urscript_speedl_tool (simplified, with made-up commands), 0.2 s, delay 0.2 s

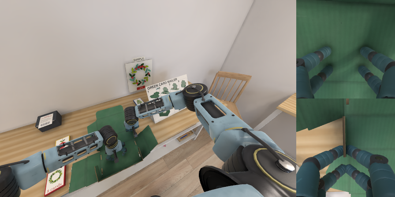R -114 584 395, -14 94 32, -92 0 -40, 0, tips 18 -7 130, 19 6 131, -19 5 130, -19 -5 130. L -188 644 247, -1 100 2, -90 0 -43, 46, tips 19 31 131, 19 -31 131, -19 -30 131, -19 30 131. Base. Camera 1461, 0 64 77, 100 0 0

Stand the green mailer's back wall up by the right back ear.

right: speedl(in_tool([0.063, 0.001, -0.032, -0.01, -0.21, 0.01]), a=5)
right: rq_move(255)
right: set_thumb([0.000, 0.000, 0.000])
right: set_index([0.000, 0.000, 0.000])
right: set_middle([0.000, 0.000, 0.000])
right: set_ring([0.000, 0.000, 0.000])
left: speedl(in_tool([0.000, 0.000, 0.000, 0.00, 0.00, 0.00]), a=5)
left: rq_move(118)
left: set_thumb([0.000, 0.000, 0.000])
left: set_index([0.000, 0.000, 0.000])
left: set_middle([0.000, 0.000, 0.000])
left: set_ring([0.000, 0.000, 0.000])
set_base([0.000, 0.000, 0.00])
